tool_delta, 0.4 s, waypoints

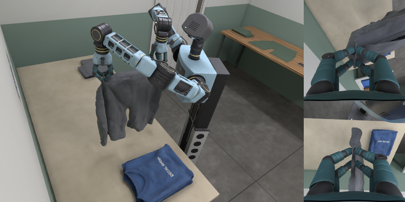R 100 589 1037, -1 100 1, 58 1 -82, 0, tips 18 -9 128, 19 7 127, -19 7 128, -19 -8 128. L -166 587 851, 0 100 0, 98 0 18, 0, tips 19 9 128, 19 -6 127, -19 -8 128, -19 7 128. Base. Camera 1148, 7 64 77, 99 -12 0

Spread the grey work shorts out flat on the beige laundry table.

R501499500500500500500t500525484i500466472m500464470r500537470 L500499499501500500500t500475484i500534473m500535471r500464471 B490532489
